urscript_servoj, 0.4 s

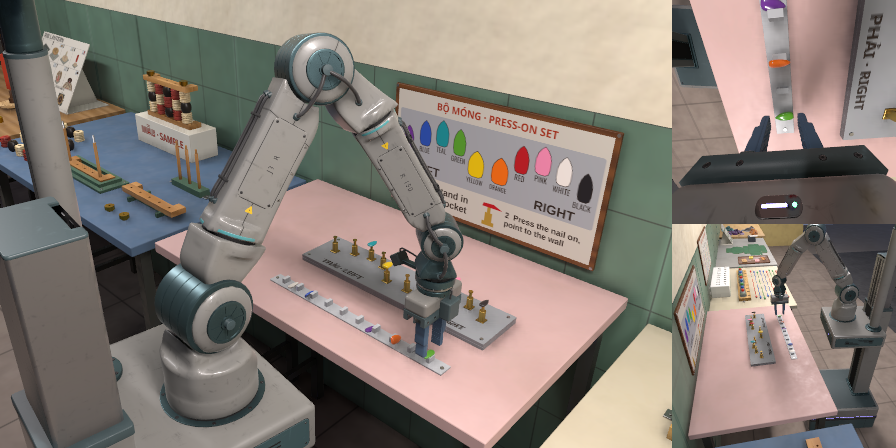R joints -5 28 -24 126 22 30 46, 444 -109 862, 0 0 -100, 99 13 0, 38. Torso joints 500. Base. Camera -279 -731 1581, 56 69 -45, 78 -63 1
servoj([-0.0803, 0.4857, -0.4187, 2.1947, 0.3859, 0.5315, 0.8045])
rq_move(166)
set_torso([0.500])
set_base([0.000, 0.000, 0.0000])

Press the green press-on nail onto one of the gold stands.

servoj([-0.0427, 0.5187, -0.3755, 2.1949, 0.3957, 0.4930, 0.7293])
set_base([0.000, 0.000, -0.0002])
